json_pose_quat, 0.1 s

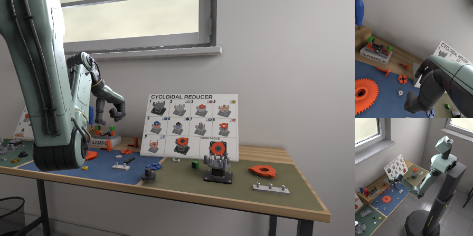R 494 222 932, 0 -1 -100, 99 -14 0, 28, tips 22 22 131, 22 86 130, 8 53 90, -14 48 80. Base. Camera -147 -390 1096, 89 42 -17, 43 -90 -1
{"arm": {"position": [0.494, 0.222, 0.932], "rotation": [0.003, 0.754, 0.657, -0.001], "gripper": 0.028, "thumb": [0.022, 0.022, 0.131], "index": [0.022, 0.086, 0.130], "middle": [0.008, 0.053, 0.090], "ring": [-0.014, 0.048, 0.080]}, "base": [0.000, 0.000, 0.000]}

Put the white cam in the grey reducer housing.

{"arm": {"position": [0.489, 0.271, 0.916], "rotation": [0.000, 0.760, 0.650, 0.002], "gripper": 0.018, "thumb": [0.022, 0.031, 0.129], "index": [0.022, 0.081, 0.130], "middle": [0.008, 0.053, 0.089]}}
